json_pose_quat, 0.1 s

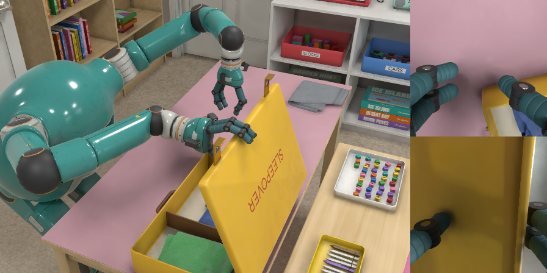R 692 -148 329, 100 -2 -6, 6 0 100, 54, tips 0 -36 146, 12 34 147, -12 35 147. L 503 229 179, -1 -1 -100, 94 -34 -1, 39, tips 0 28 146, 12 -28 147, -12 -27 146. Base. Camera 972 -975 978, -34 74 -58, 91 41 -1
{"right": {"position": [0.692, -0.148, 0.329], "rotation": [0.488, 0.520, 0.511, 0.480], "gripper": 0.054, "thumb": [0.000, -0.036, 0.146], "index": [0.012, 0.034, 0.147], "middle": [-0.012, 0.035, 0.147]}, "left": {"position": [0.503, 0.229, 0.179], "rotation": [0.000, -0.818, -0.575, 0.005], "gripper": 0.039, "thumb": [0.000, 0.028, 0.146], "index": [0.012, -0.028, 0.147], "middle": [-0.012, -0.027, 0.146]}, "base": [0.000, 0.000, 0.000]}

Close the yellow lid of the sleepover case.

{"right": {"position": [0.679, -0.148, 0.324], "rotation": [0.503, 0.506, 0.499, 0.491], "index": [0.012, 0.035, 0.147]}, "left": {"position": [0.502, 0.229, 0.179], "gripper": 0.038, "thumb": [0.000, 0.029, 0.146], "index": [0.012, -0.027, 0.147], "middle": [-0.012, -0.028, 0.146]}}
